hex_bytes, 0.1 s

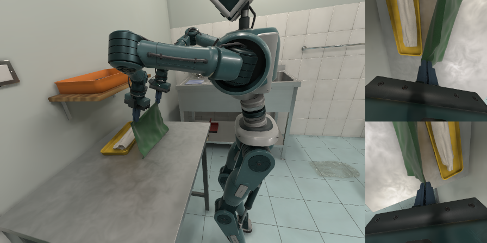R -180 303 969, -30 95 8, -91 -31 26, 2. L -261 315 755, -30 95 8, 87 31 -39, 2. Base. Camera 1330, -4 42 91, 99 10 0

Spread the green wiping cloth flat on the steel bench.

800800800800800800FB8800800800800800800FE3800800800
